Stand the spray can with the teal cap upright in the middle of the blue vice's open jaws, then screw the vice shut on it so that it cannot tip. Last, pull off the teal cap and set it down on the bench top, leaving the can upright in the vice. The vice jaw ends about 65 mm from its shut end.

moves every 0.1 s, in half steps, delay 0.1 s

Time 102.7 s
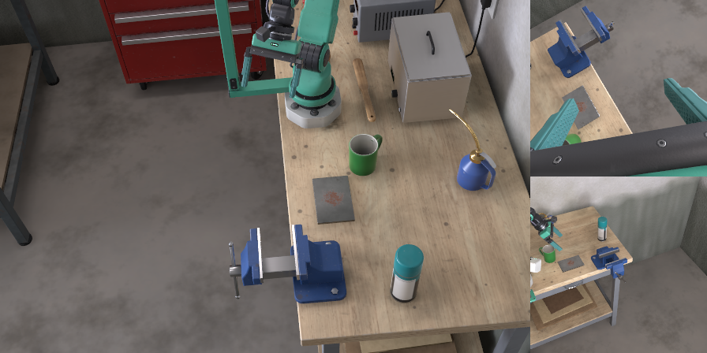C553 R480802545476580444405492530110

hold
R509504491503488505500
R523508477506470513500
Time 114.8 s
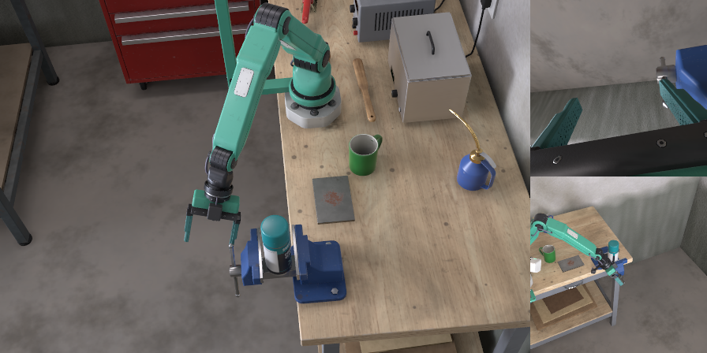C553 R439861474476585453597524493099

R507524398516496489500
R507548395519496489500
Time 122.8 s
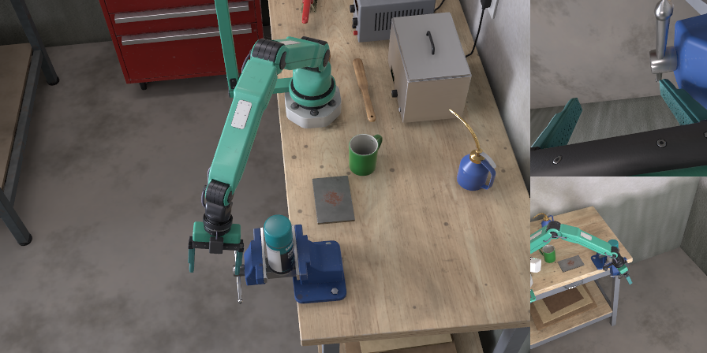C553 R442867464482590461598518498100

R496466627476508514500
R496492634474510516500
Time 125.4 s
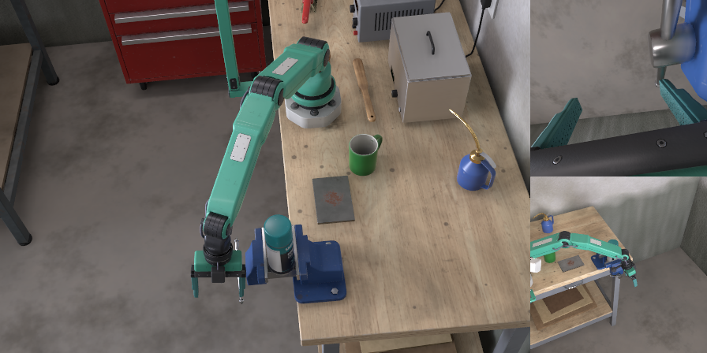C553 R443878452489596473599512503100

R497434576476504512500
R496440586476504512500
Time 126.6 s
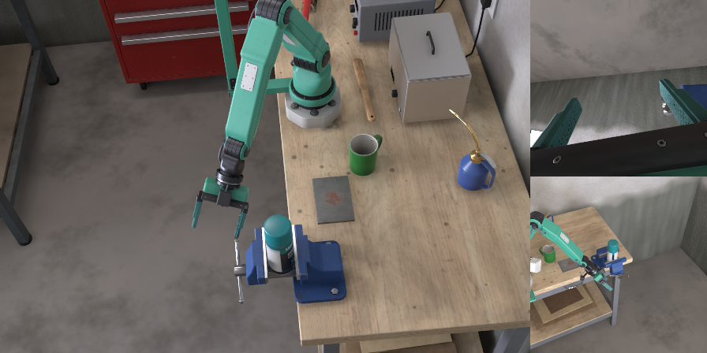C553 R440874489468576443595528485100

R499498474499500498500
R501474484
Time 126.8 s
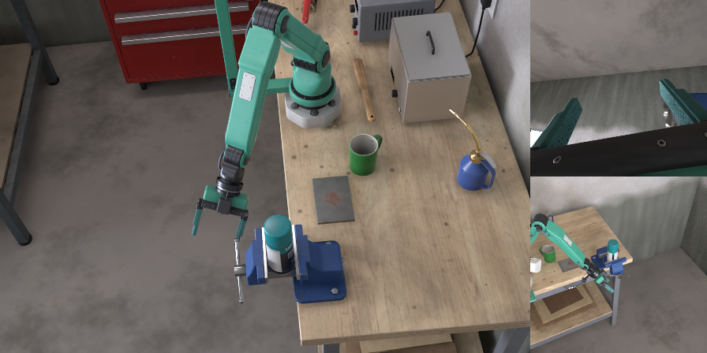C553 R440876486469576442595528485100

R505454482507498495500
R505436469519494492500
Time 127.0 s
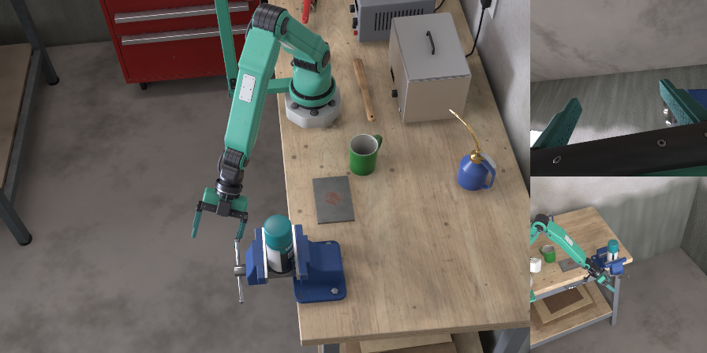C553 R440874485469576442595528485100

R508430445524492488500
R511432422522492490500
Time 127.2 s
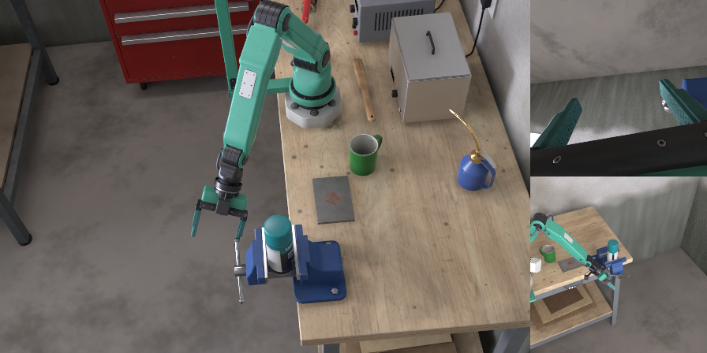C553 R441869483472579446596526488100

R512454402521492488500
R511480387518494487500
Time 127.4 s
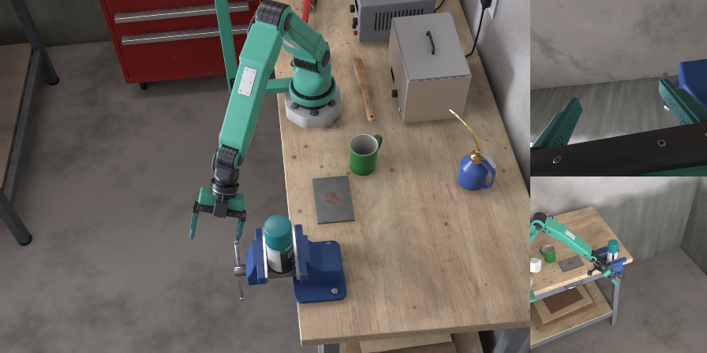C553 R442863476476584451597524493100

R510512381518494487500
R509544384519496489500
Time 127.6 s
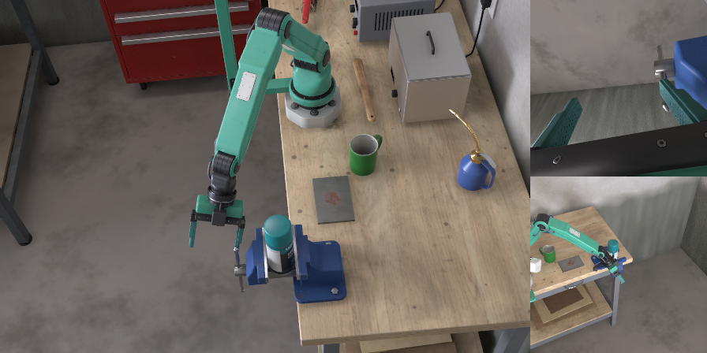C553 R442861468480587456598521496099

R508562404518496490500
R507564429514498492500
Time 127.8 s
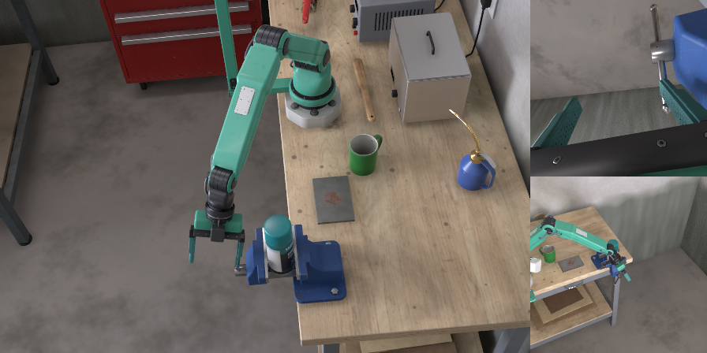C553 R443865458483590461598518499100

R505550455508500494500
hold
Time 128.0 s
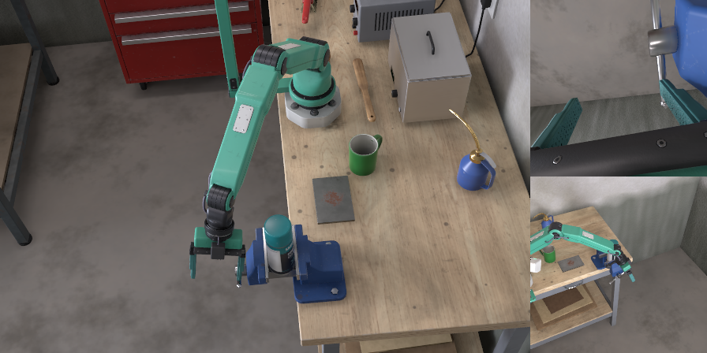C553 R444870453486592465599516500100

hold
hold
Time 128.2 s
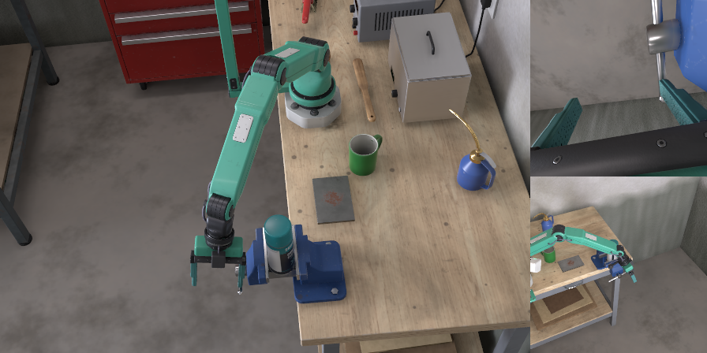C553 R444871452486593466599515501099

hold
R498512494
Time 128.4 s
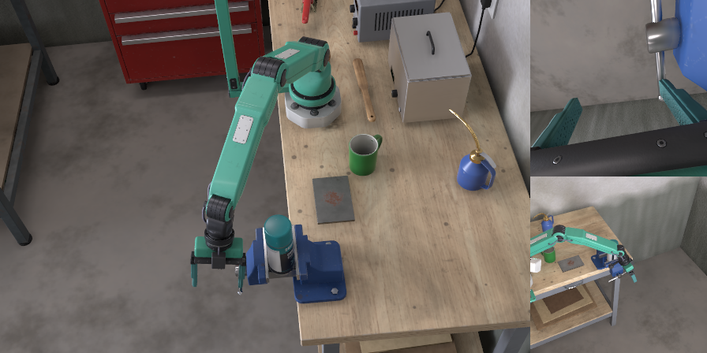C553 R444871452486593466599515501099

R498506497
R497488502
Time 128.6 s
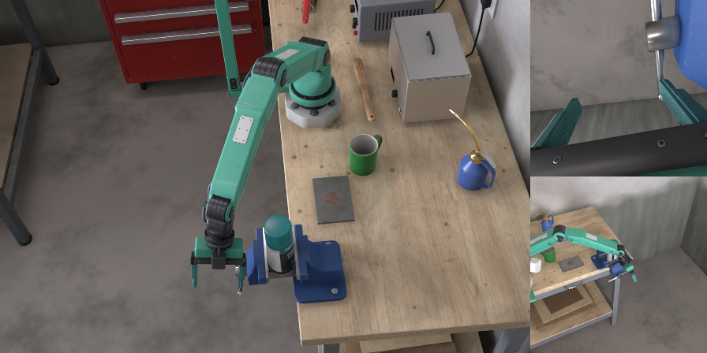C553 R444871451486593466599515501099

R496460512
R496418529497506500500
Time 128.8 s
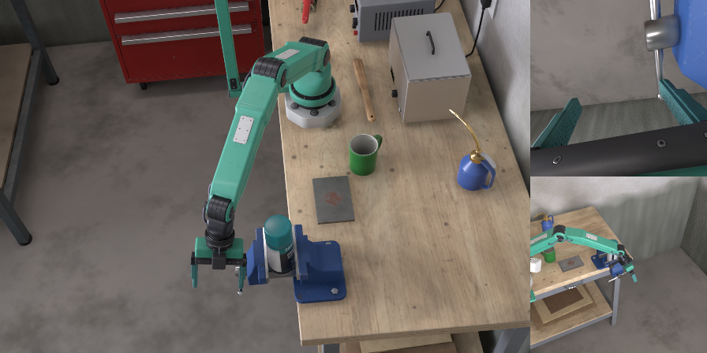C553 R444870451486593466599515501100

R504388548494508499500
R522376573492514499500
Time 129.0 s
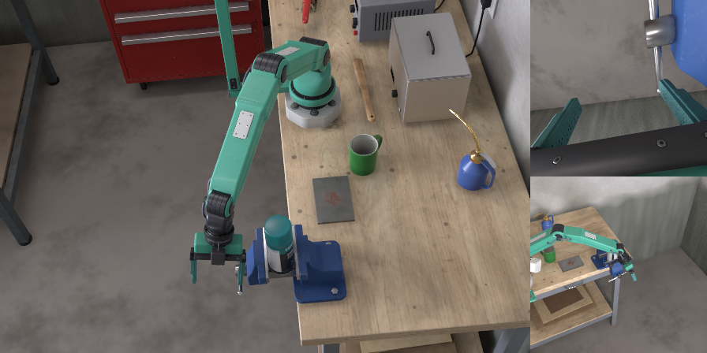C553 R444863454486593465599515499100

R540378592486518498500
R552382605484522494500
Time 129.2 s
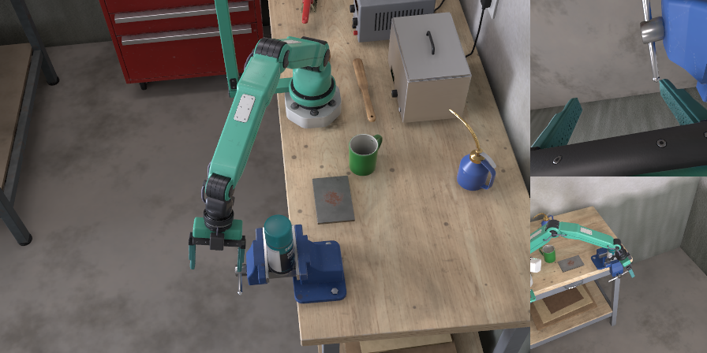C553 R446853460485592463599514495100

R564386606481522494500
R584394595483520493500
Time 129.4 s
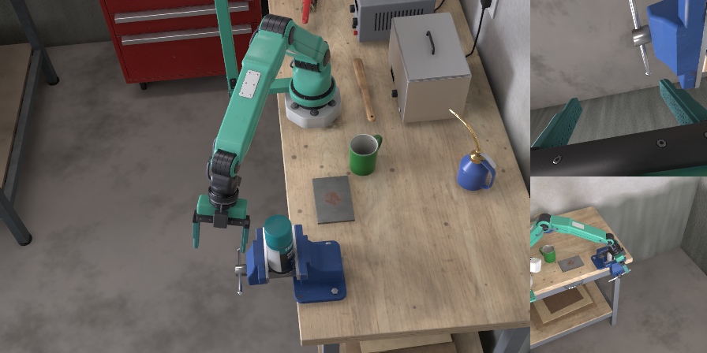C553 R450843468483590460598513488100

R606406575485514489500
R629424542489506488500
